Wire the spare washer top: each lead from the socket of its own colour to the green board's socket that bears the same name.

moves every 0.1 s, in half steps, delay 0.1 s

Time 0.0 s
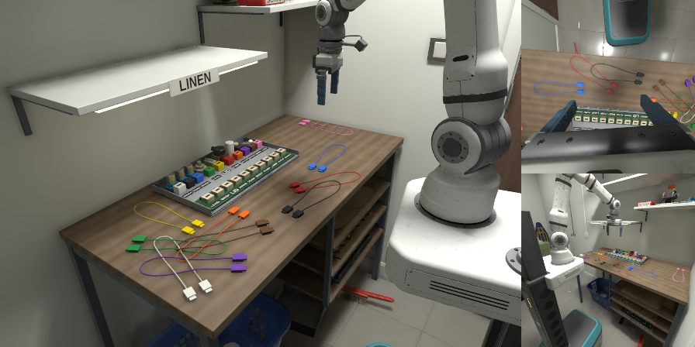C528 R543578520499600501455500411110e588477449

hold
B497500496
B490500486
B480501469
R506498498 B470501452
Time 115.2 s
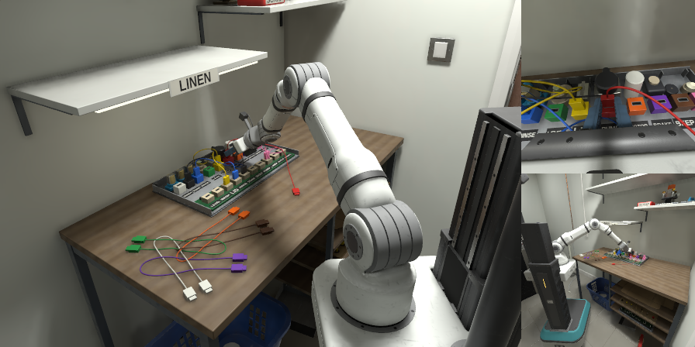C528 R461643574434556550560500580021e522555474

R498538501
hold
R498526501
R498514501
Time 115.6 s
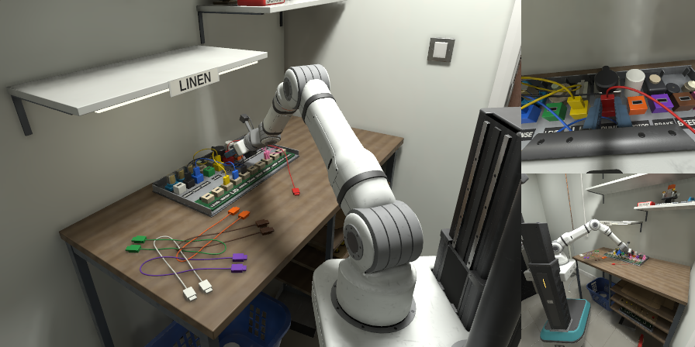C528 R461644574433555551560499580021e522557474

R498502501
R500498500
hold
hold
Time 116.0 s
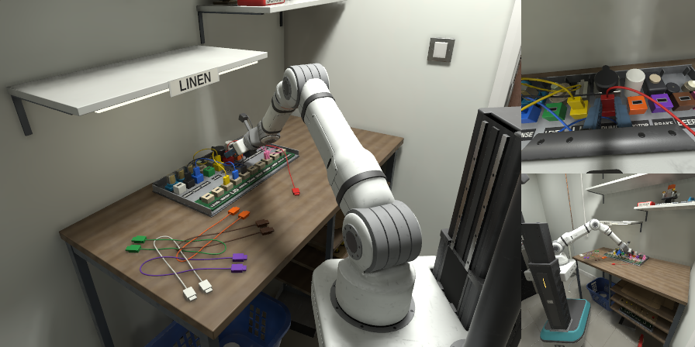C528 R461644574434557550560500580021e522556474

R500498500498500501510
hold
hold
hold
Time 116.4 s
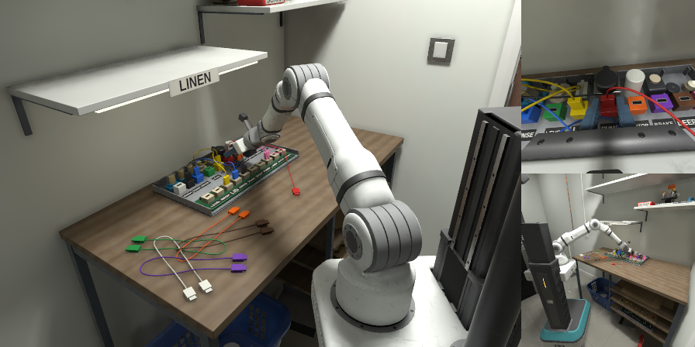C528 R461644574434557550560500580031e522556474

R507492494
R519478485499502498500
R533454477499504498500
R541434468500504500500
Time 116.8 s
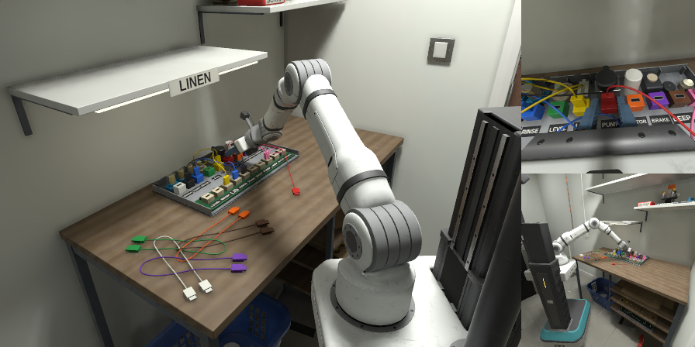C528 R464641572435558550561500579031e523553472

R529422486501506504500
R504420522505512505500
R503440512497524505500
R531470453479542506500
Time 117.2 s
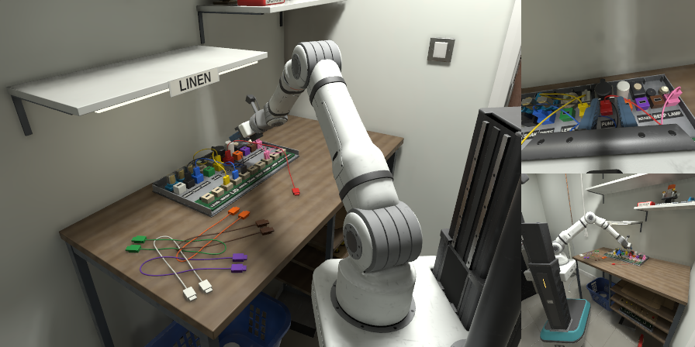C528 R468625572438555556567500574031e527542466

R557486404467556507500
R565496392464564505500
R561504395466568503500
R558502398469572502500
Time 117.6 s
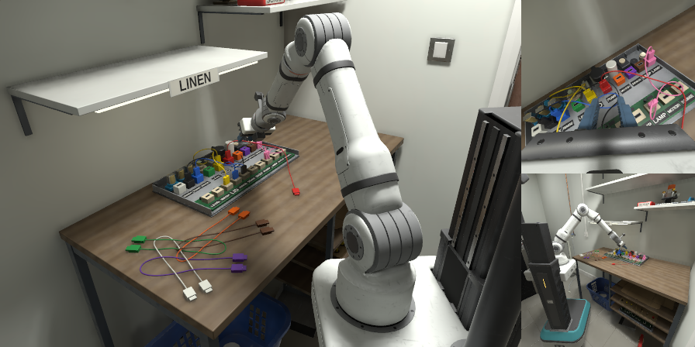C528 R480622553460566563591518538031e527526451

R557500402474574503500
R556502407478574502500
R555502411482576501500
R553502411484576500500
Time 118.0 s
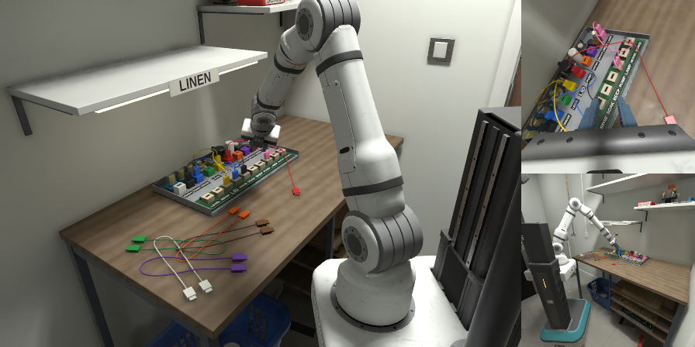C528 R493622530497578562594523475031e527515432

R552502416488576501500
R551502420490578501500
R549500425489578499500
R545502428489578499500
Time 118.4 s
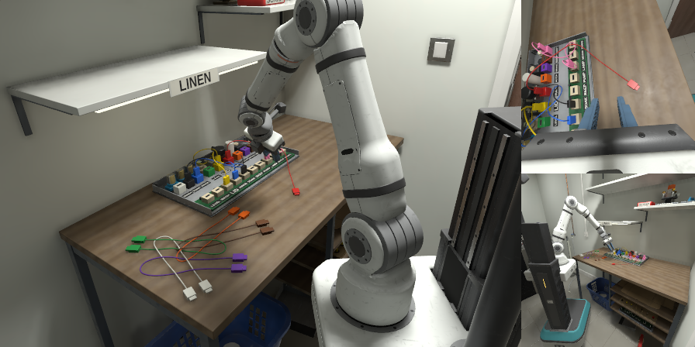C528 R504622513528583548565520427031e525512426

R542502431491578498500
R542502433491578496500
R541504437488578495500
R540506440488576495500
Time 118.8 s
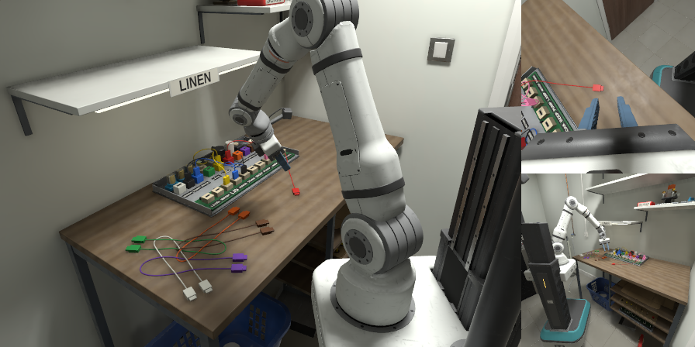C528 R513622498549585519515513402031e524513427

R540504440488576493500
R540504440485576490500
R541508446480574489500
R544514453478574487500
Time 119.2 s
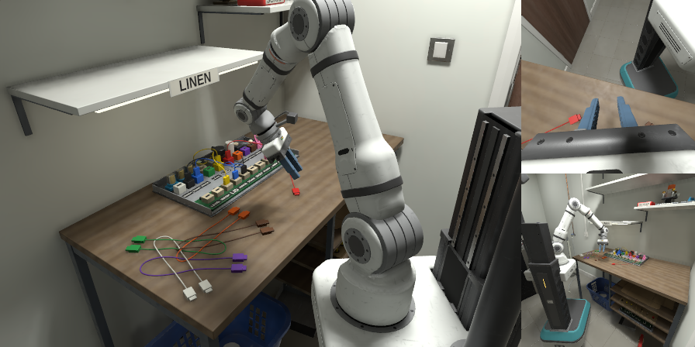C528 R521623487555582485467505406031e524516432

R539520475477572485500
R529528507477572485500
R513536542480574487500
R498538571482574488500
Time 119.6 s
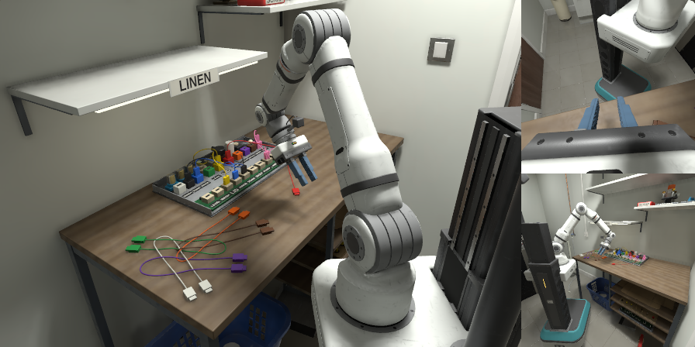C528 R528629486539570441418497443031e527529453

R487540590485568490500
R480542603485560491500
R476542604492546494500
R475540593499530496500
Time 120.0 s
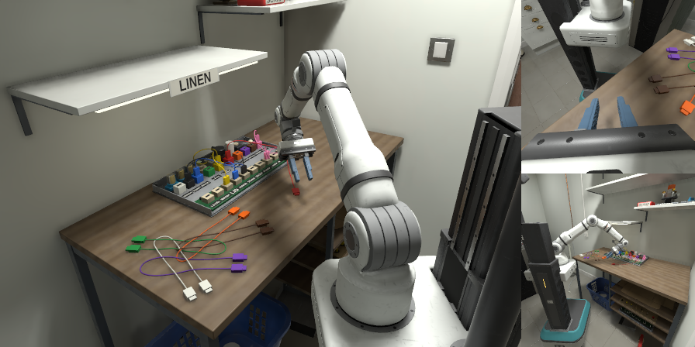C528 R524638507512561422401499484031e532554475

R478536572506516498500
R485534552508506500500
R491524529
R495510512
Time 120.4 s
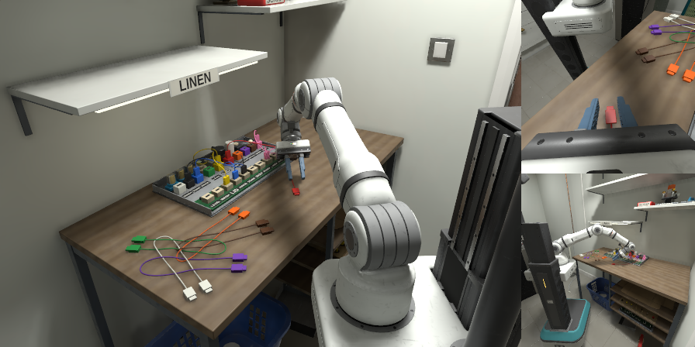C528 R521645519507564423400500492031e532568482

R499502502502500501500
hold
hold
R499520502500498500500
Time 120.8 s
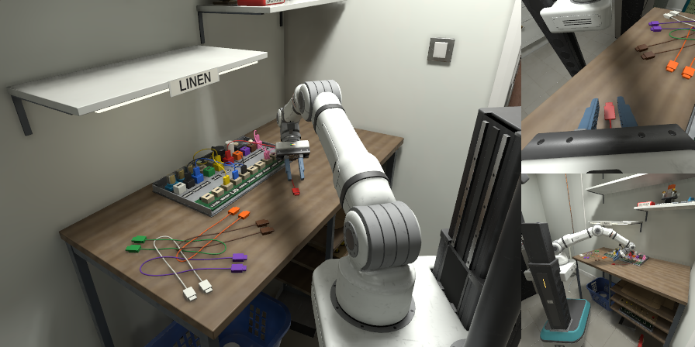C528 R521645520506564424400500492031e532568482

R499542504
R499548504
R501542502
R500524500
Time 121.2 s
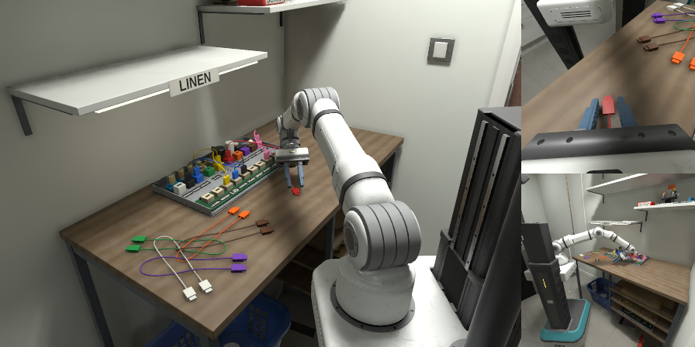C528 R521654520507564424400500491031e532574484

hold
hold
R500500500500500500469
R500500500
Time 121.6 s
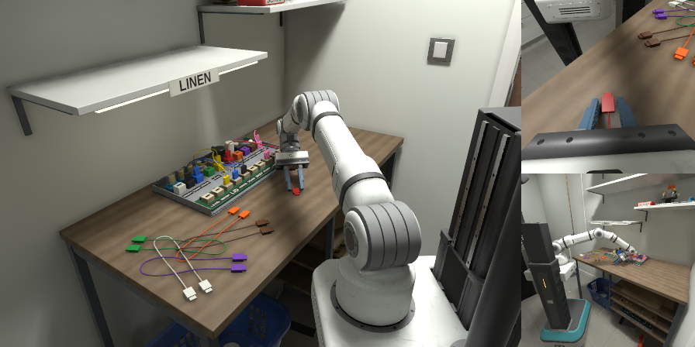C528 R521655520507564424400500491031e532575484

hold
hold
hold
hold
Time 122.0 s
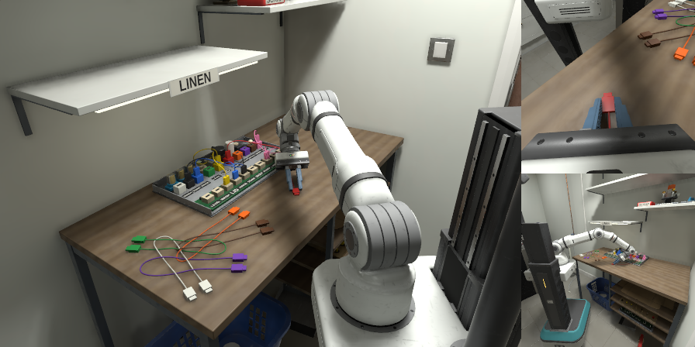C528 R521655520507564424400500491020e532575484

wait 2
R500480500502500499500
R500456500506500500500
R502430499509500502500
R504414501512500505500
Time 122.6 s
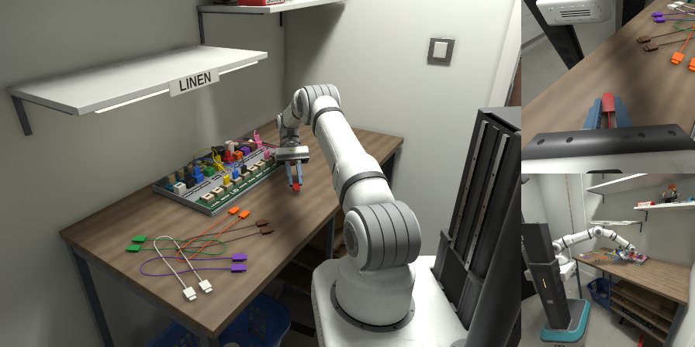C528 R521647520507567426400500491020e532567481

R515402502520502522500
R524396506529502540500
R531402515540500549500
R528418528548498549500
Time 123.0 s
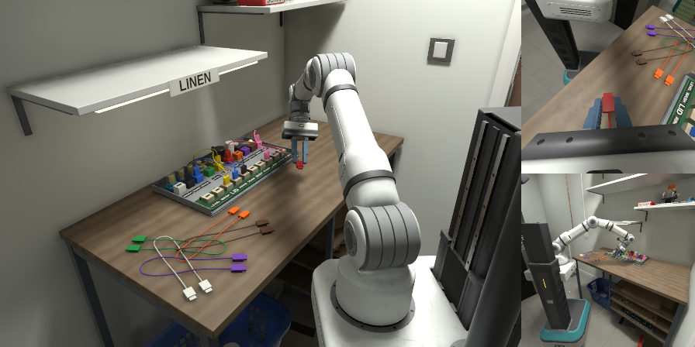C528 R525625522487581442403477489020e541544470

R522438544555496545500
R514454562559496542500
R506472577562492538500
R500486585564490533500
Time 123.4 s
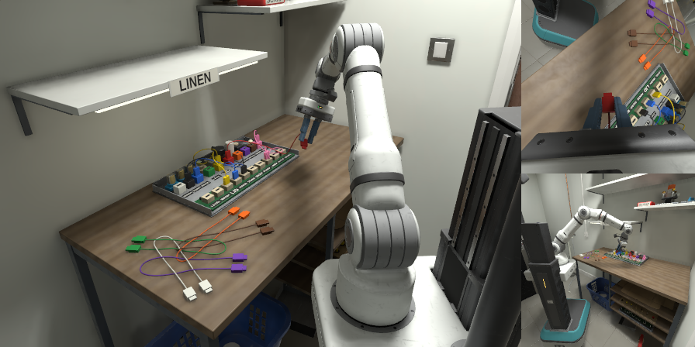C528 R529615535461590479415456470020e550531460

R489496590567488526500
R477502593569486519500
R454510591571484510500
R430516580571482504500
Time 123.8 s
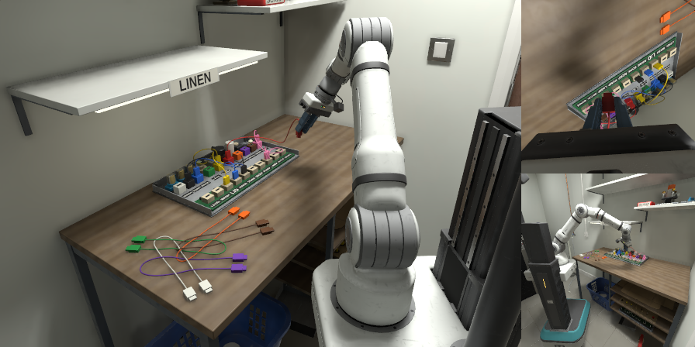C528 R524615554449584518426468441020e551530458

R405520554563480496500
R387526528553480488500
R384538506538482486500
R394556491522484488500
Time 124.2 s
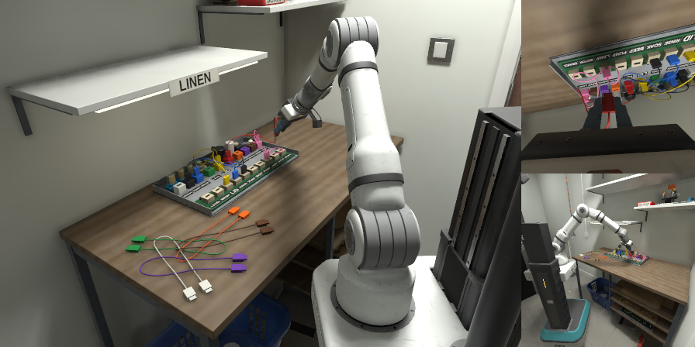C528 R502620562449575543435499424020e541529457

R425572489505488495500
R457576493495492497500
R480564495491496498500
R493546498494498500500
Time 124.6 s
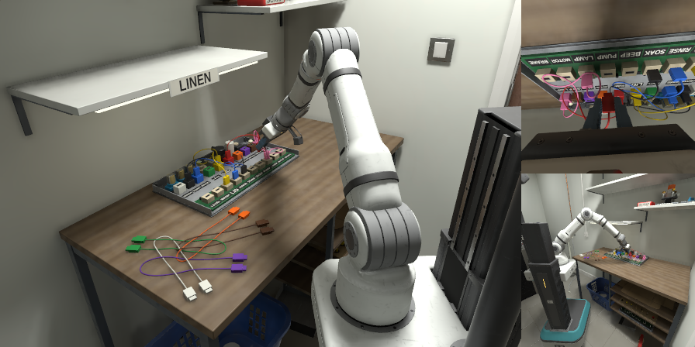C528 R491635560450577539440501420020e535536463

R499524498
R500508500498500501500
hold
R499500498
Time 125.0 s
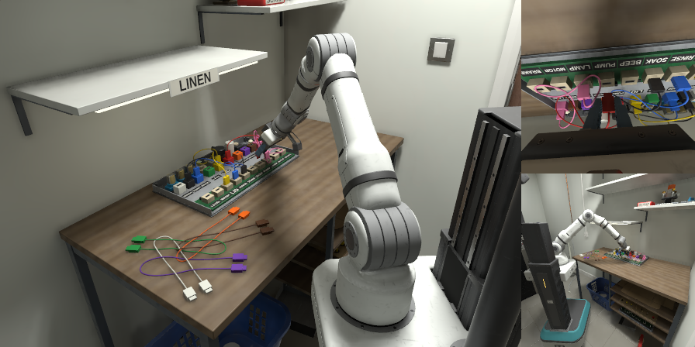C528 R491638560449578538440500420020e535538464

hold
R501506496499500498500
R502514493
R502520493
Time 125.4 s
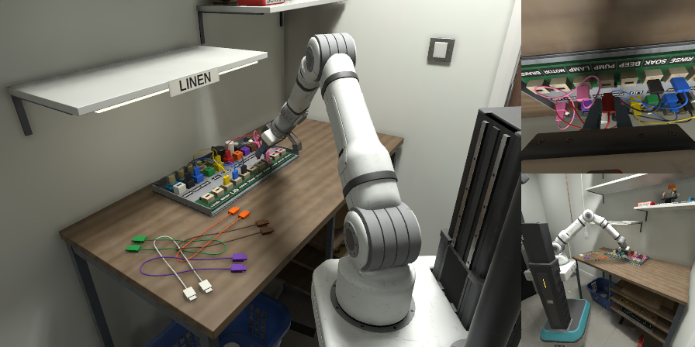C528 R491639559450578537440500420020e535538464

R501520498
R501514502
R501508504
R506502507
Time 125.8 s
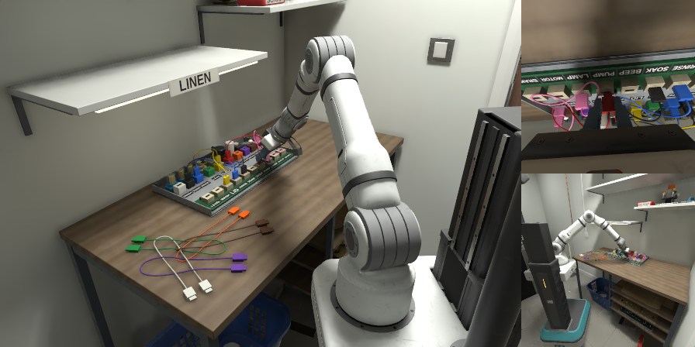C528 R491643559450578537440500420020e534539466

R508500508
R503500505
R498500499
R497500495
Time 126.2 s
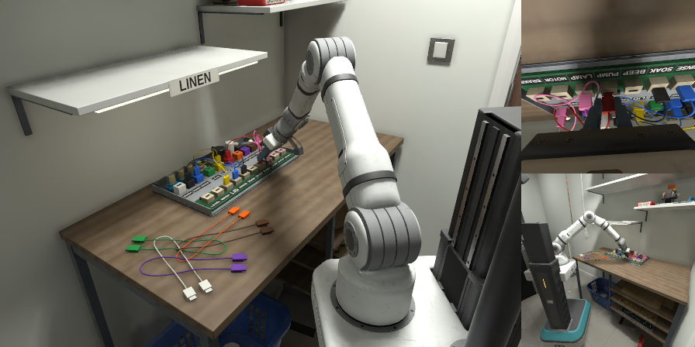C528 R492643560450578537440500420020e535540466

hold
R499506498
R498514501
R500520500
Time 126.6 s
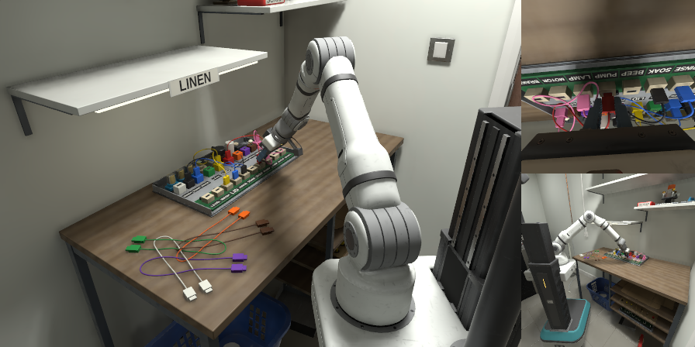C528 R492643560450578538440500420020e535540466

R500526500
R498530499
R498534499
R498528499
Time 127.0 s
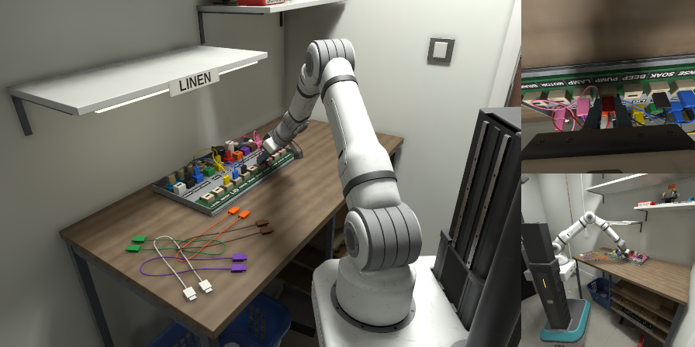C528 R492645560449577539440501420020e535541467

R498526499
R498514499
R498500499
R498498499
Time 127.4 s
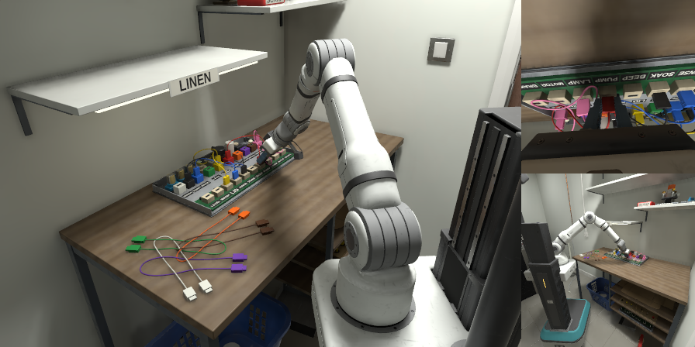C528 R492645560450578538440500420020e535541467

hold
hold
R498498499498498501510
hold
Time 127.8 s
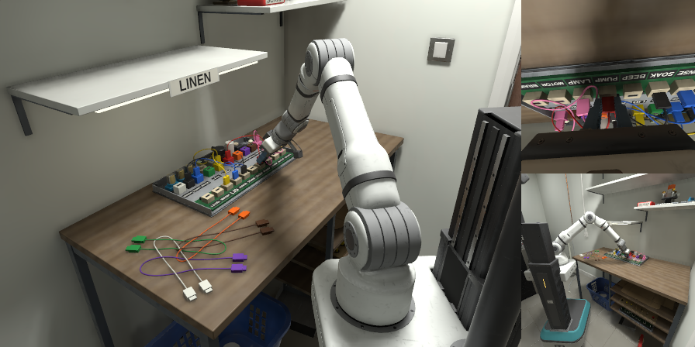C528 R492645560450578537440500420020e534541467

hold
hold
R506490498
R514474492502502499500
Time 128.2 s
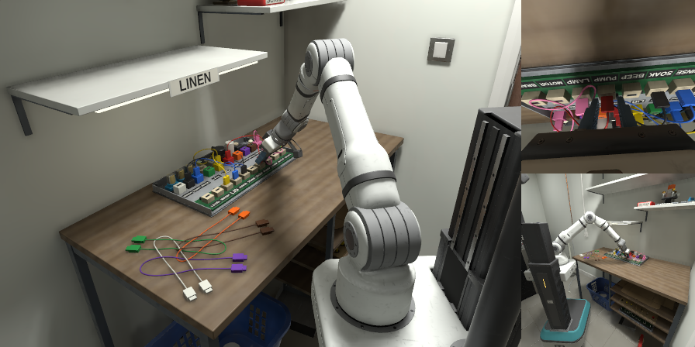C528 R492644559450578537441500420030e535541467

R525450483504504501500
R531430477506506500500
R525422460504504501500
R504428435500498500500
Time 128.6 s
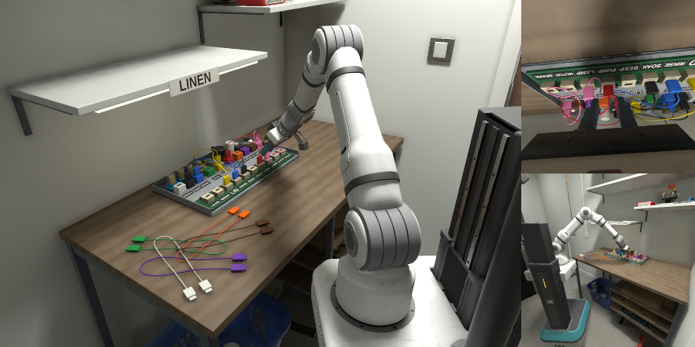C528 R497633556451577541438502422030e537533460

R485448411496494499500
R475476391491492498500
R472498379489490499500
R473508375487488497500
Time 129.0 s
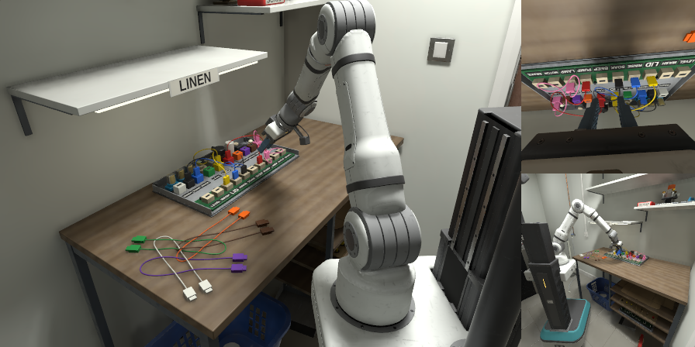C528 R493624532449579535442499418030e538518442

R475512374484488496500
R477514374482488496500
R479516373480488493500
R480518371474486486500
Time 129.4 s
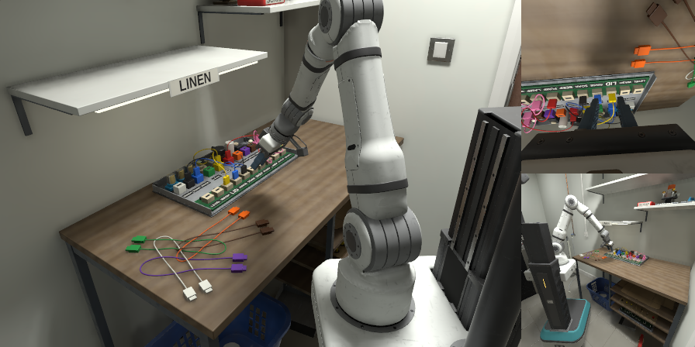C528 R488627505450584521449491415030e537512430

R480520371468484480500
R482522370468482471500
R485524372471480460500
R485522374475478453500
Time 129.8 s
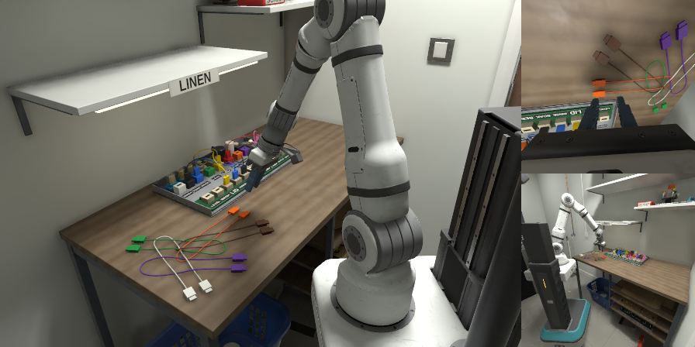C528 R485631480463593499456482412030e534510423

R484522378484474448500
R485524382494470448500
R484526386503466450500
R484526391511462454500
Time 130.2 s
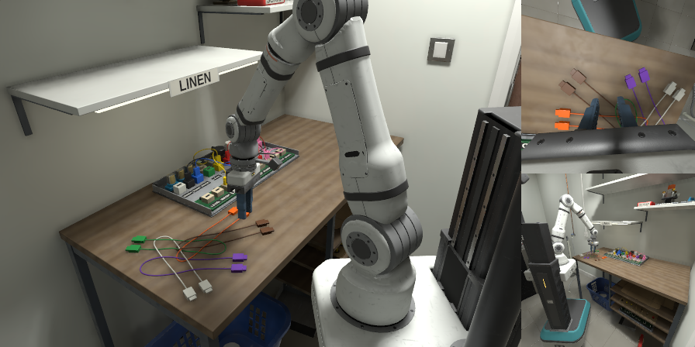C528 R481636454502599488468489406030e525509417

R484526399511462462500
R485528413507468471500
R488530437503476481500
R492532461498484486500
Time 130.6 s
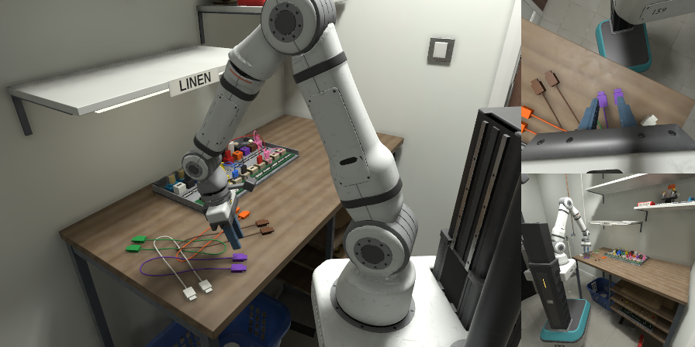C528 R477643432531595500494502400030e509513408

R496524478496492493500
hold
R501502498
hold
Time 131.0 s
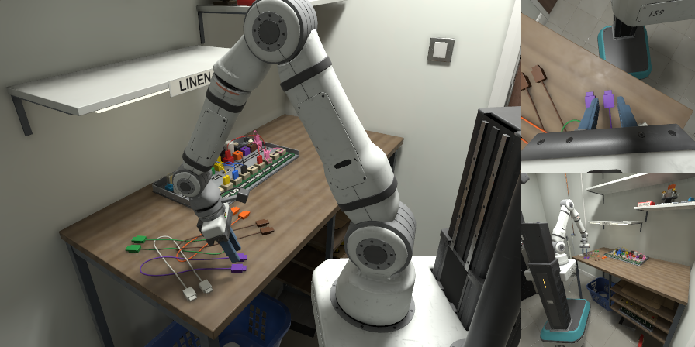C528 R477646429534594500497500400030e505515408

hold
hold
R498520501
R496540501500498500500
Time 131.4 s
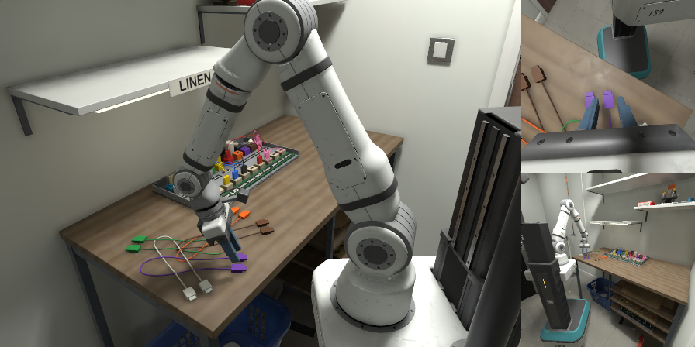C528 R477648429534594499497500400030e504515409

R496548501
R498542501
R500524500
R500508500
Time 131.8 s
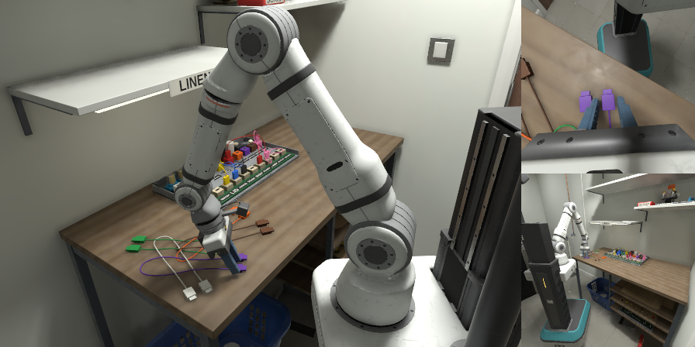C528 R476656429534594499498500400030e497520412

hold
R502498499500500500469
hold
R500500500
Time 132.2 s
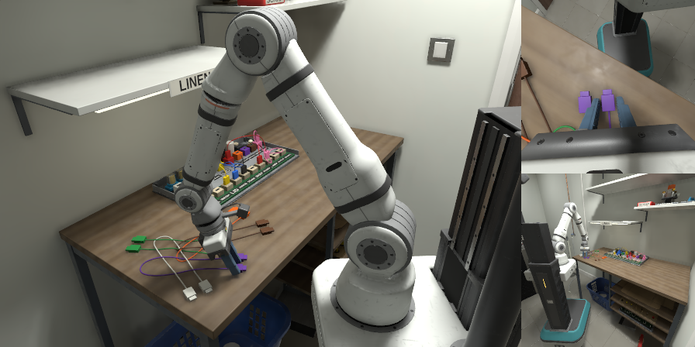C528 R477656429534594500498500400022e497520412

hold
hold
hold
R497480497
R496458491500504500500
